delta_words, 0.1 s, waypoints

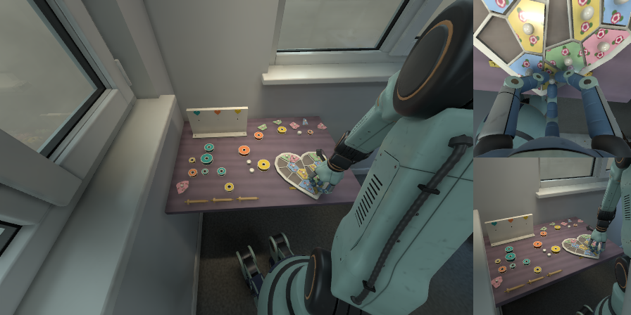R 344 601 311, 0 100 1, 94 0 -33, 13, tips 0 -14 146, 12 7 146, -13 8 146. Base. Camera 632, 0 79 61, 100 0 0

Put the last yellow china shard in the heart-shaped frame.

R left 1 up 12 tipaway 0 open 2t500498500i501501500m500500500 B500500500
